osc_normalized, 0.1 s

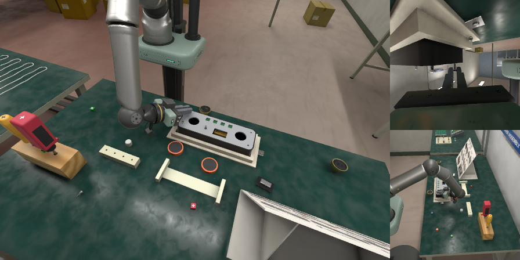R 405 311 76, -78 54 -32, -56 -83 -5, 8. Base. Camera 888 486 550, -63 -18 -76, -34 94 6

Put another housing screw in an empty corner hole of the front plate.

[-0.001, 0.000, -0.006, 0.000, 0.000, 0.000, 1.00, 0.000, 0.000, 0.000]
